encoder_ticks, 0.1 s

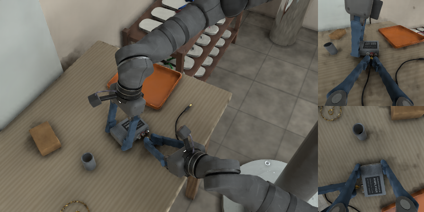R joints 69 1 -73 46 -141 81 -17, 710 31 22, 24 19 -95, 60 -80 -1, 64. L joints 18 25 -31 96 -136 44 -52, 617 55 21, 61 -67 -42, -78 -59 -21, 9. Camera 623 516 764, -4 -62 -78, -100 6 0
2833,2062,1215,2570,446,2972,1851,64,2254,2328,1696,3143,496,2544,1460,9

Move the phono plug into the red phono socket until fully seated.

2833,2062,1215,2571,446,2972,1852,54,2254,2324,1695,3143,489,2545,1465,0
